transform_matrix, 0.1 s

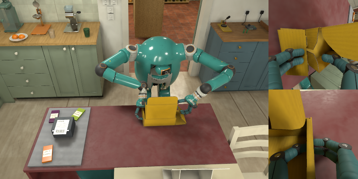R 547 -168 21, 71 -2 -70, -1 -100 2, 4, tips 0 -14 129, 12 6 130, -12 7 130. L 516 72 73, 11 -69 -72, -8 -72 69, 40, tips 0 28 129, 12 -28 131, -12 -30 131. Base. Camera 1515 -277 1113, -76 4 -64, 5 100 0
right matrix: 0.704 -0.013 0.710 0.547 0.005 -1.000 -0.022 -0.168 0.711 0.019 -0.703 0.021; gripper: 0.004; thumb: 0.000 -0.014 0.129; index: 0.012 0.006 0.130; middle: -0.012 0.007 0.130
left matrix: 0.991 -0.080 0.112 0.516 0.019 -0.724 -0.690 0.072 0.136 0.685 -0.715 0.073; gripper: 0.040; thumb: 0.000 0.028 0.129; index: 0.012 -0.028 0.131; middle: -0.012 -0.030 0.131
base: 0.000 0.000 0.000

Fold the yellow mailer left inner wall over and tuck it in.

right matrix: 0.690 -0.021 0.724 0.547 0.004 -0.999 -0.032 -0.167 0.724 0.025 -0.689 0.016; gripper: 0.000; thumb: 0.000 0.003 0.117; index: 0.012 -0.008 0.121; middle: -0.012 -0.008 0.121
left matrix: 0.993 -0.067 0.098 0.519 0.020 -0.719 -0.694 0.094 0.117 0.691 -0.713 0.074; gripper: 0.033; thumb: 0.000 0.025 0.129; index: 0.012 -0.023 0.131; middle: -0.012 -0.025 0.131
